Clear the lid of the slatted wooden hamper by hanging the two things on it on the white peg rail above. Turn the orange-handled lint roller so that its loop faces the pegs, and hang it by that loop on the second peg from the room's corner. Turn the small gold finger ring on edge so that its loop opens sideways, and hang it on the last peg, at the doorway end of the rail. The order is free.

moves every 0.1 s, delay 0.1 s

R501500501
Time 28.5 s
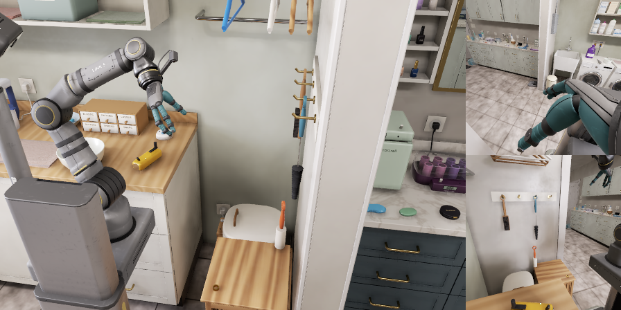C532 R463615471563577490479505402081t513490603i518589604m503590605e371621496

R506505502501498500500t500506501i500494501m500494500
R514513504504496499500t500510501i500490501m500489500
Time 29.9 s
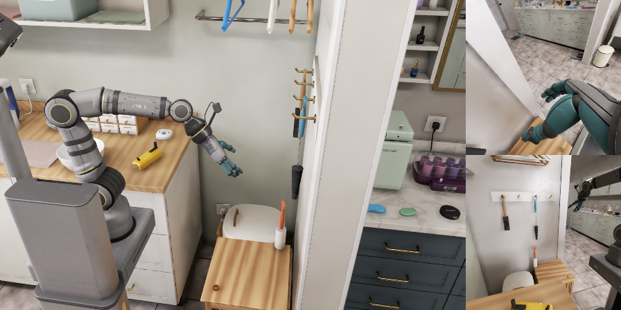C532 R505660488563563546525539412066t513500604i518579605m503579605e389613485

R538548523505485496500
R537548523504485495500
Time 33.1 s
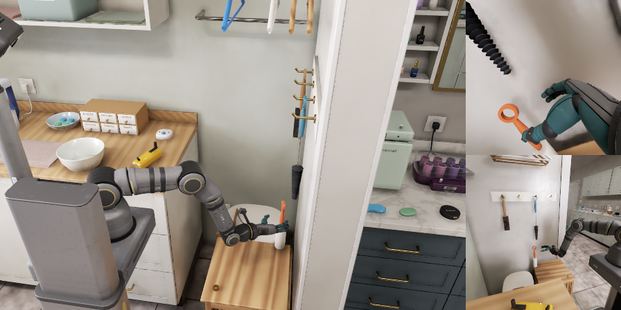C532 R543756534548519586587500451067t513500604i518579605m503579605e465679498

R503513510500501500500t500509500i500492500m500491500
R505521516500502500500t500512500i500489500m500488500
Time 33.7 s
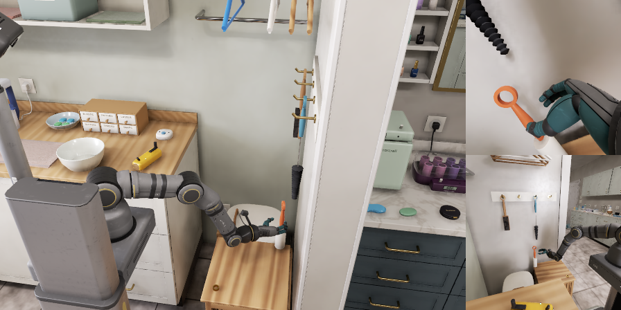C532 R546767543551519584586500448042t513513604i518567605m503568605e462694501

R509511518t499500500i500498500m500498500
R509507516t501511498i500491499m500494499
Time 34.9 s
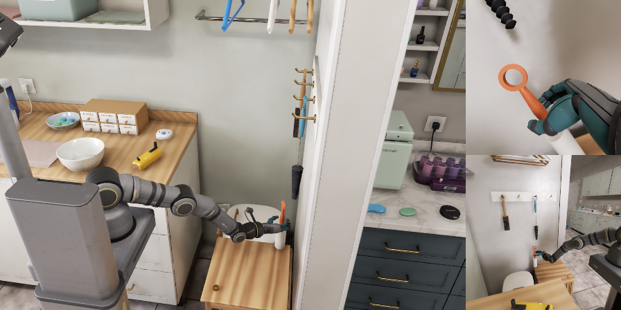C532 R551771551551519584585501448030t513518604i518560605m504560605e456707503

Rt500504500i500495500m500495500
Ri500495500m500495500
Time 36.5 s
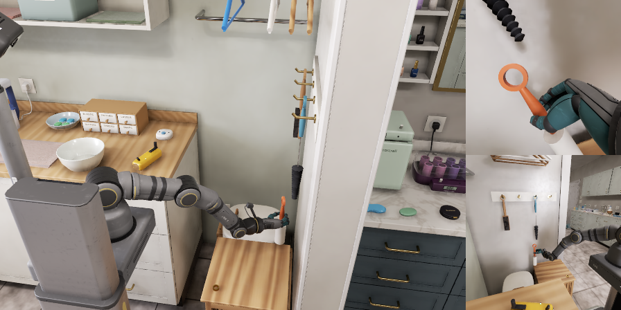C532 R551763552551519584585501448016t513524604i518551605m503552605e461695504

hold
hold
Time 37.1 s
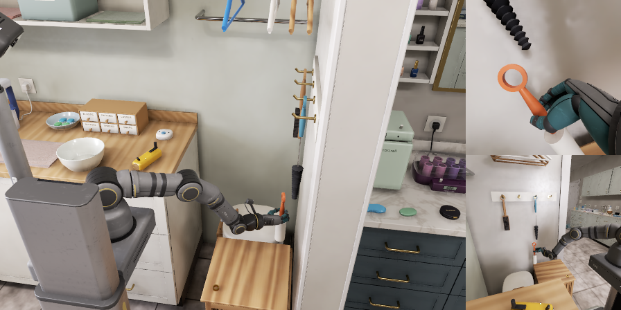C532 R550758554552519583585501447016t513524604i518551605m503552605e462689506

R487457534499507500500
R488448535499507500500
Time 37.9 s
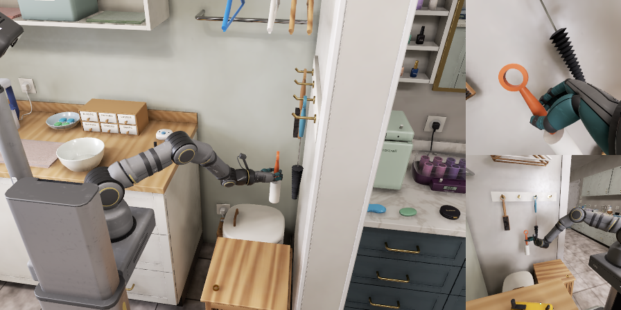C532 R544718573561521577578501438016t513524604i518551605m503552605e456657512

R500434511
R500434510499501500500
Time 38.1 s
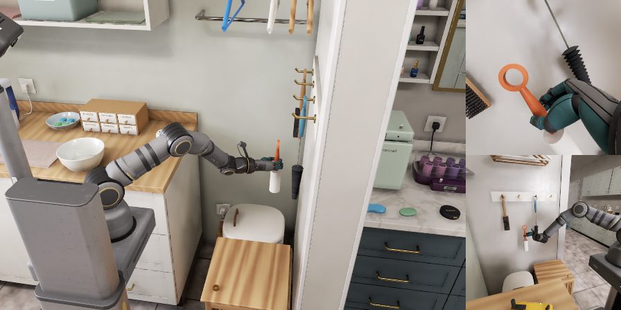C532 R544706575561522576578501438016t513524604i518551605m503552605e453649511

R499434509
R499434508500501500500
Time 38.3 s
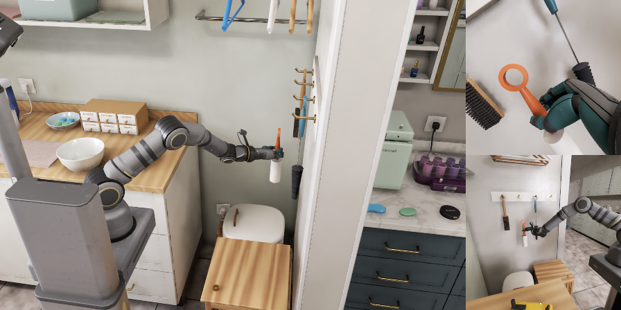C532 R544694577561522576578500437016t513524604i518551605m503552605e450643511

R499434507500501500500
R499435506
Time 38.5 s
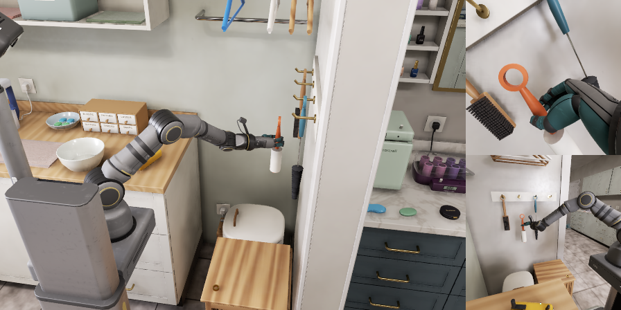C532 R544682578562522575577501436016t513524604i518551605m503552605e446638509

R499438505500501500500
R499449503
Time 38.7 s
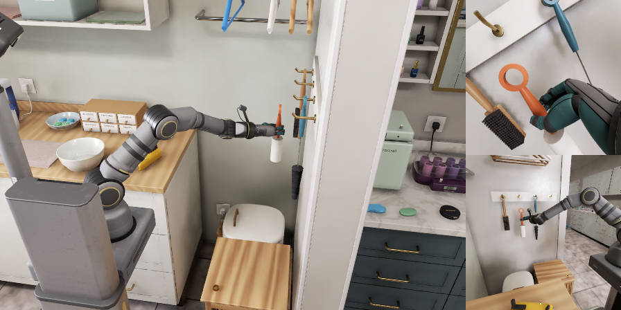C532 R544670579562522575577501436016t513524604i518551605m503552605e443634508

R499462501
R499479500
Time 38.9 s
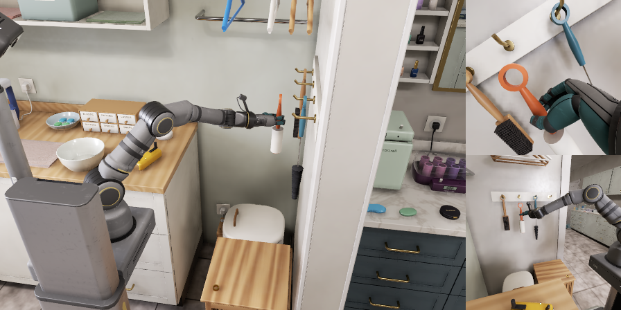C532 R544663579562522575577501436016t513524604i518551605m503552605e441632508

hold
R500498500
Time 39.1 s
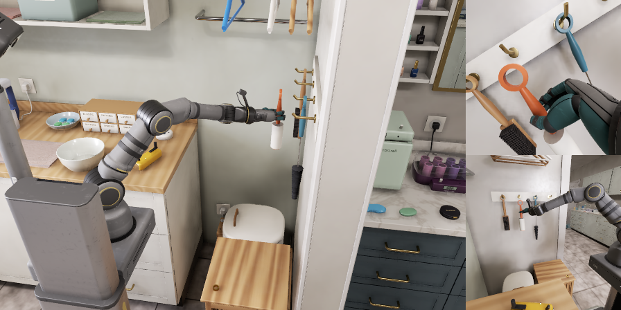C532 R544660579562522575577501436016t513524604i518551605m503552605e441631507

hold
hold
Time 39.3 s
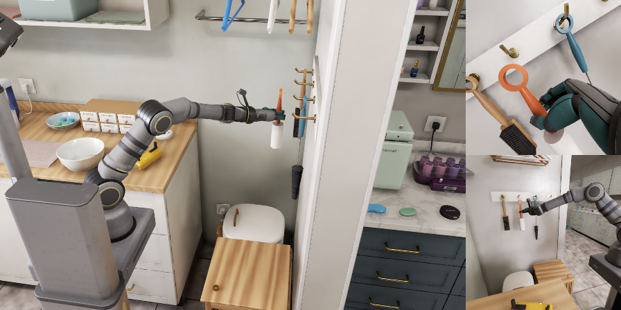C532 R544660579562522575577501436016t513524604i518551605m503552605e441631507

R503492500
R507484500
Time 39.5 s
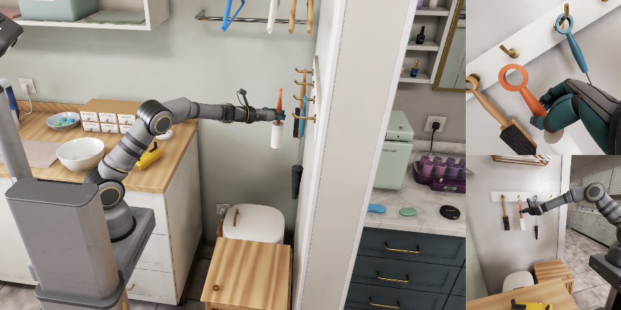C532 R544660579562522575577501436016t513524604i518551605m503552605e441631507

R511474499
R513470499
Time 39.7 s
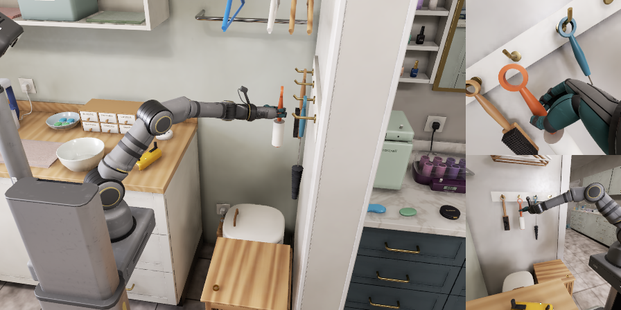C532 R546656579563522575577501436016t513524604i518551605m503552605e441631507

R516471498
R519477498
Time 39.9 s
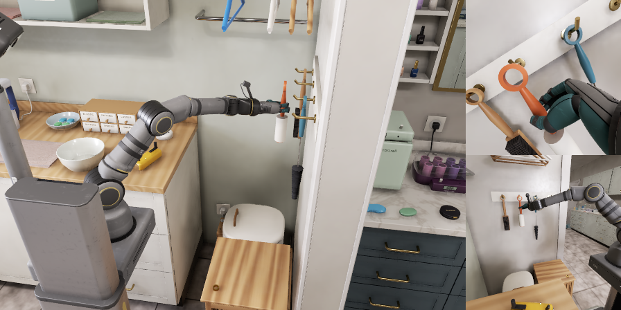C532 R548650579562522575577501436016t513524604i518551605m503552605e442632507

R521486497
R521495497
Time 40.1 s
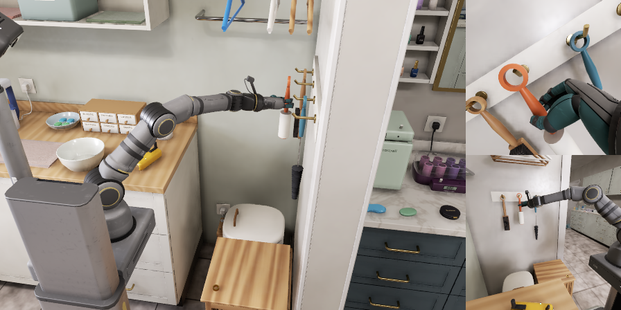C532 R552647578562522575577501436016t513524604i518551605m503552605e444634507

R520501497
R517504498
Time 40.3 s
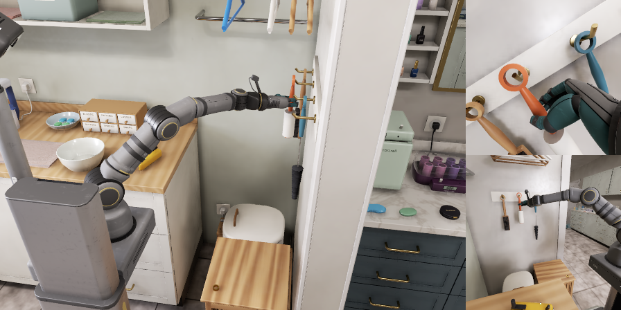C532 R556647578562522575577501436016t513524604i518551605m503552605e447637508

R515506498
R514506498
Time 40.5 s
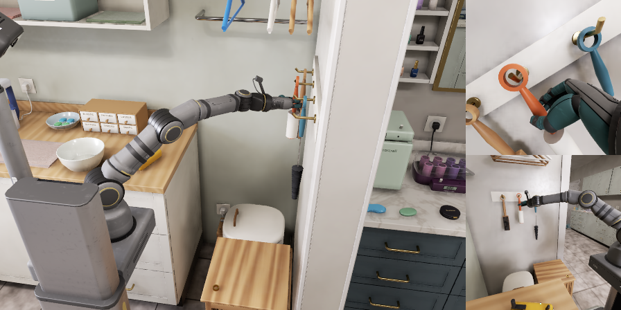C532 R559648577562522575577501436016t513524604i518551605m503552605e449640509

R514504498
R514503498
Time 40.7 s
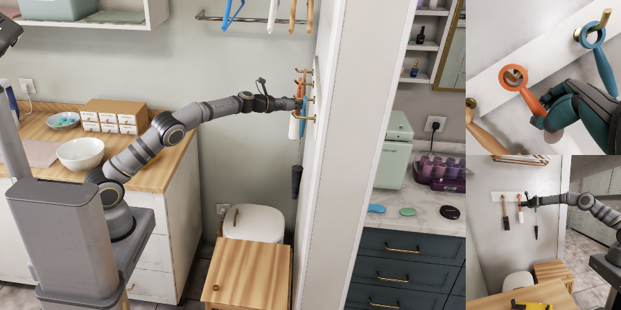C532 R562649577562522575577501436016t513524604i518551605m503552605e451643509

R511505498
R508506498
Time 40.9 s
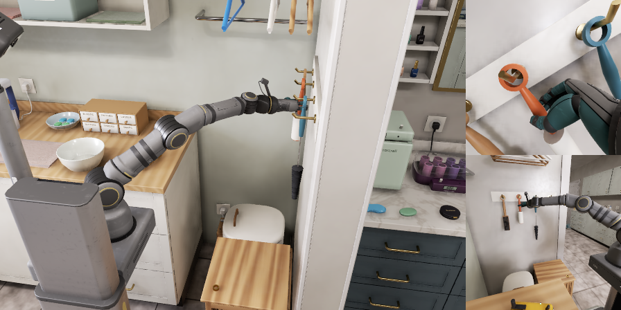C532 R564650576562522575577501436016t513524604i518551605m503552605e452646510

R504504499
hold
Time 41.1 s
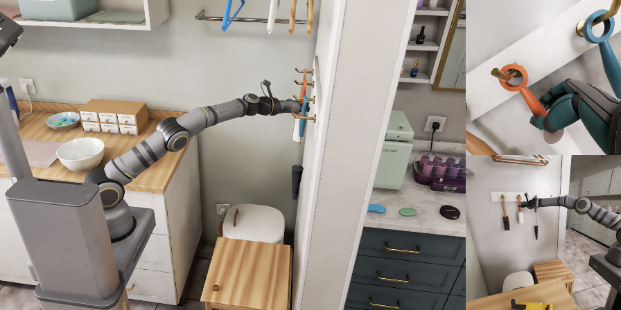C532 R565651576562522575577501436016t513524604i518551605m503552605e453647510

hold
hold
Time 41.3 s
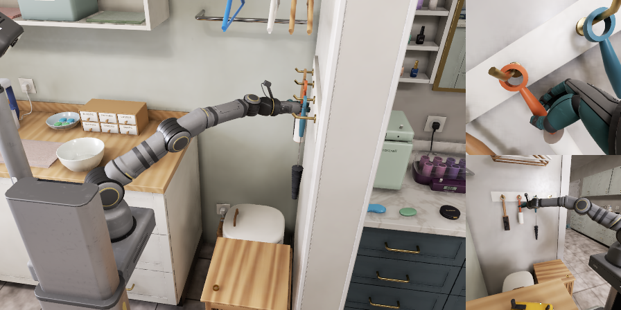C532 R565651576562522575577501436016t513524604i518551605m503552605e453648510

hold
hold
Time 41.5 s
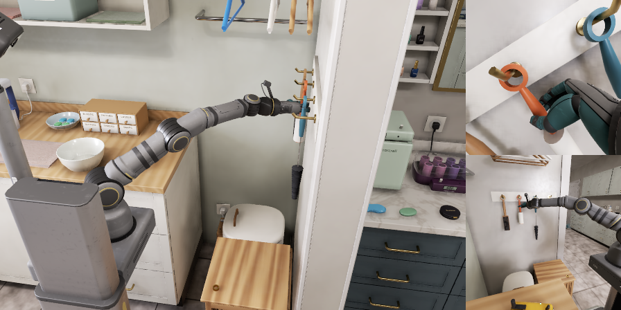C532 R565651576562522575577501436016t513524604i518551605m503552605e453648510

R499500501
hold
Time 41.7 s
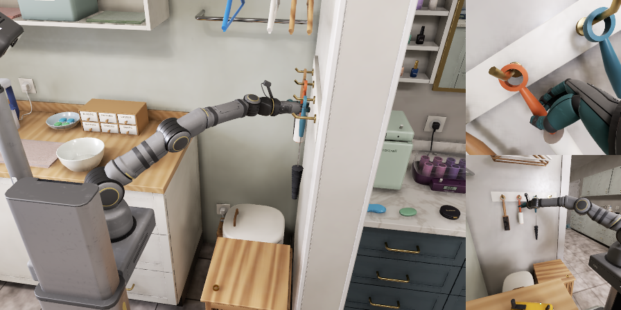C532 R565651576562522575577501436016t513524604i518551605m503552605e453648510

hold
hold
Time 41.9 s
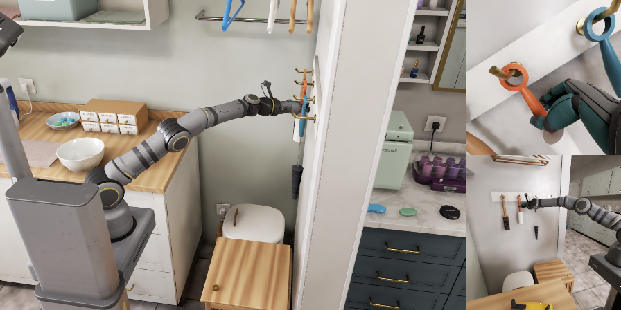C532 R565651576562522575577501436016t513524604i518551605m503552605e453648510

R499500499t500507498i500495498m500497499
R498500498t500502500i500498500m500499500
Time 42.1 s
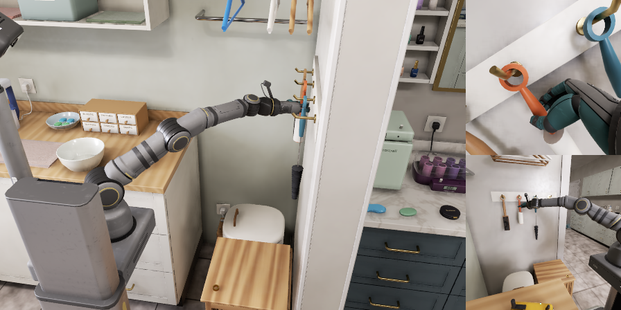C532 R565651576562522575577501436016t513524604i518551605m503552605e453647510

R498499498t500499500i500501500m500501500
R498499498t500499500i500502500
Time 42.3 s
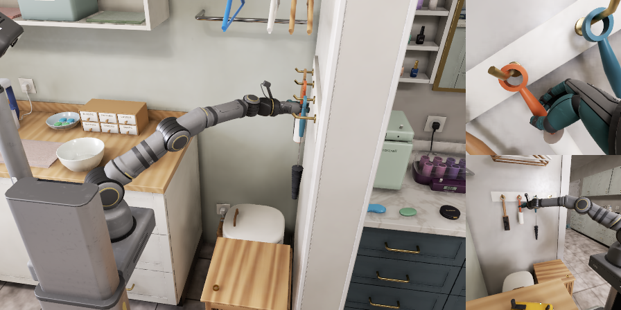C532 R565651576562522575577501436018t513522604i518552606m503553606e452646510

R497499497t500499500i500502500m500502500
R494500495t500498500i500503500m500503500
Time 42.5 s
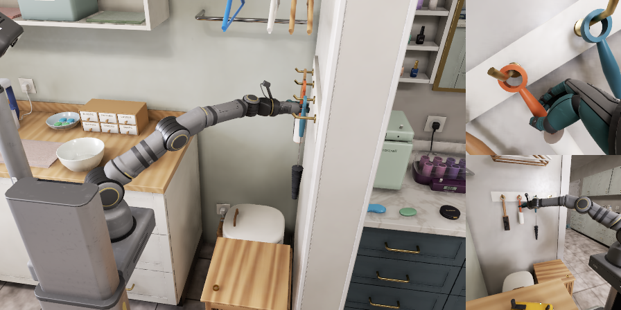C532 R564651575562522575577501436020t513521604i518553605m503554605e452645509

R490499491t500494500i500507500m500507500
R487501487t500489500i500513500m500512500
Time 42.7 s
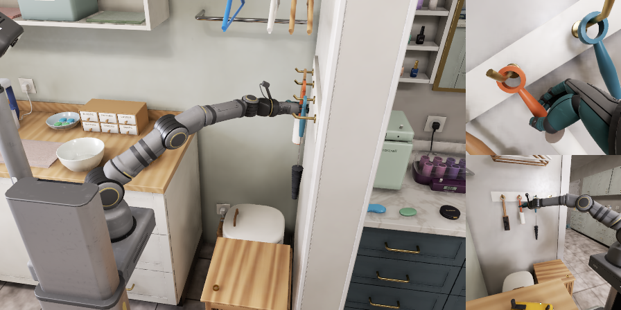C532 R563651574563522575577501436023t512520604i518556605m503556605e451642508

R482504487i500512500m500512500
R477507489t500494500m500508500
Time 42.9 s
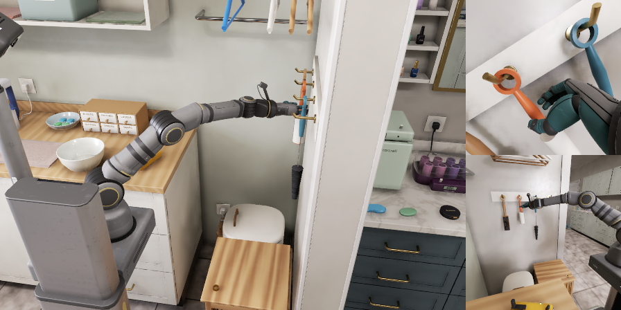C532 R560652571563522575577501436039t512513605i518564606m503564606e448637506

R473511492
R471512494
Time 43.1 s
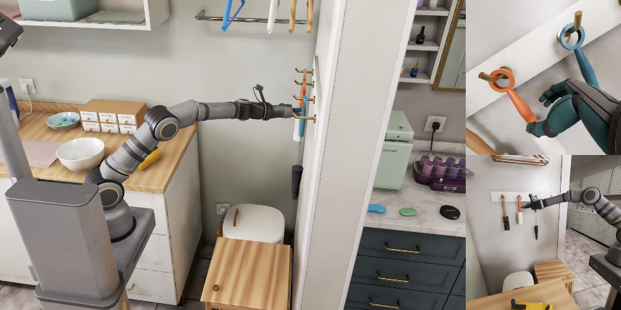C532 R555653570563522575577501436044t512511604i518567606m503567606e444632504

R474512496e487484490
R479509497
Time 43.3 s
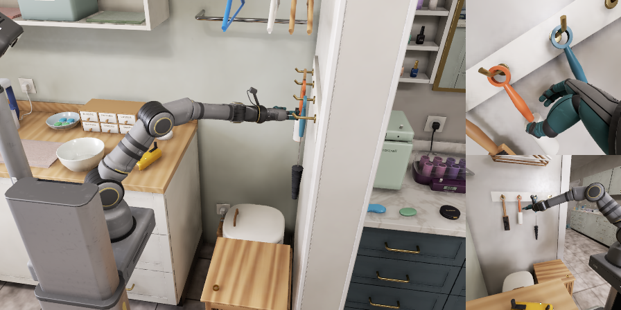C532 R550656569562522575577501436044t512511604i518567606m503568606e441629503

R488506498
hold
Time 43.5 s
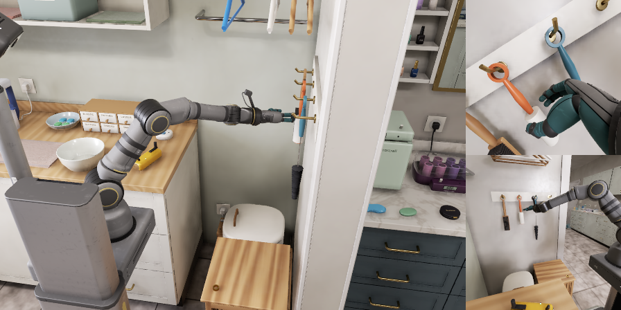C532 R547657568563522575577501436044t512511604i518567606m503568606e440627501

hold
hold
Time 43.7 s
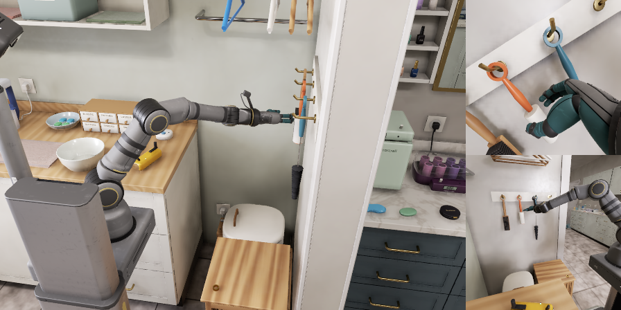C532 R547657568563522575577501436044t512511604i518567606m503568606e440627501

hold
hold
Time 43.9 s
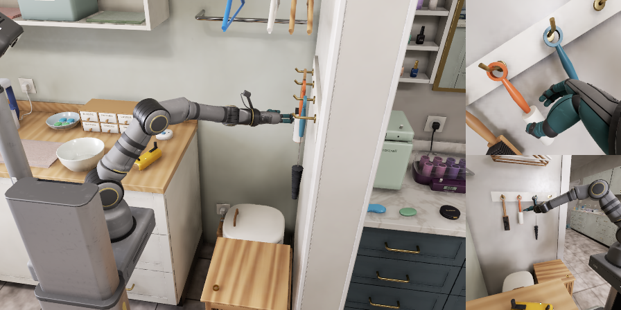C532 R547657568562522575577501436044t512511604i518567606m503568606e440627501

hold
hold
